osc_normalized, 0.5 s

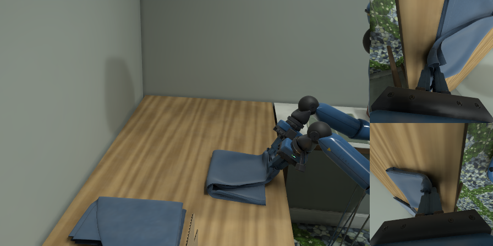R 419 -99 831, 54 32 -78, -82 -1 -57, 4. L 417 7 831, 55 -30 -78, 82 1 57, 12. Base. Camera 546 1280 1546, 14 -90 -40, -99 -16 1

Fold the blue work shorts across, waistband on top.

[-0.026, 0.000, -0.039, -0.007, -0.013, 0.002, 1.00, -0.026, -0.001, -0.041, 0.002, -0.008, 0.000, 0.90, 0.000, 0.000, 0.000]
